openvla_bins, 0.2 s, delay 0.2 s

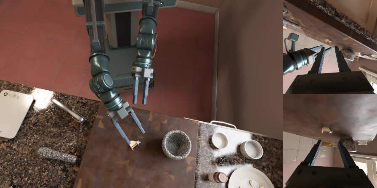R -25 162 692, 48 84 26, 78 -55 29, 57. L -8 30 737, -10 99 8, 87 4 50, 34. Camera 796, 6 -41 -91

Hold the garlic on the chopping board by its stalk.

128 128 128 128 128 128 182 128 128 128 128 128 128 107
